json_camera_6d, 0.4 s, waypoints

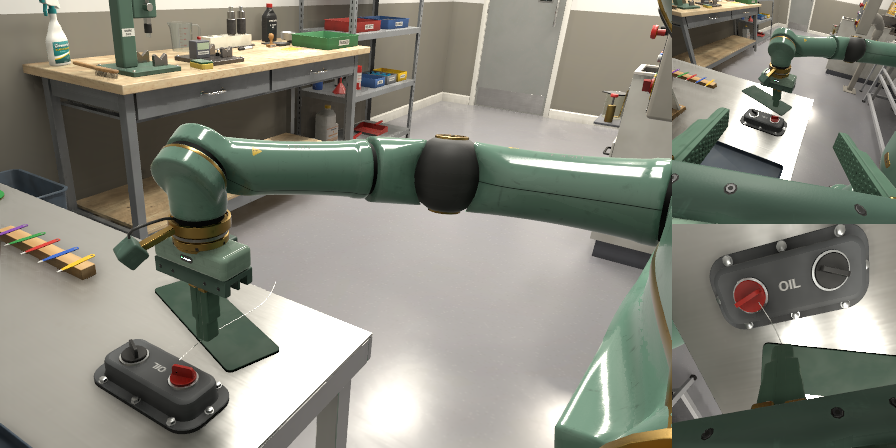R -159 129 674, -4 91 40, -85 -24 48, 0. L -240 54 261, 27 -9 96, 94 24 -24, 110. Camera 1312, 5 -91 -41
{"right": {"position": [-0.159, 0.129, 0.674], "rotation": [-0.532, 0.324, -0.782, -0.846, -0.243, 0.475], "gripper": 0.000}, "left": {"position": [-0.240, 0.054, 0.261], "rotation": [0.213, -0.966, -0.146, 0.940, 0.243, -0.238], "gripper": 0.110}}

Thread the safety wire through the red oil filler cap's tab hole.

{"right": {"position": [-0.160, 0.138, 0.678], "rotation": [-0.516, 0.336, -0.788, -0.856, -0.244, 0.457], "gripper": 0.000}, "left": {"position": [-0.240, 0.054, 0.261], "rotation": [0.214, -0.966, -0.146, 0.940, 0.244, -0.238], "gripper": 0.110}}
